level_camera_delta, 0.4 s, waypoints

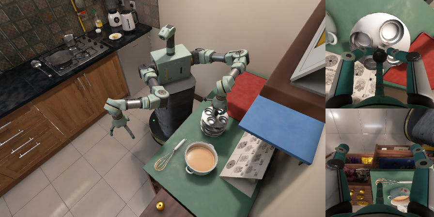R -301 881 560, 0 100 0, 94 0 35, 142, tips 0 -82 147, 71 41 147, -71 41 147. L 300 892 678, 0 100 0, -27 0 96, 37, tips 0 27 146, 23 -13 146, -23 -14 146. Base. Camera 1069, -5 77 63, 100 6 0

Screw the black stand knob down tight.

R500500500500500500500 L500500499499421500503t500501500i501499500m499500500 B500500500
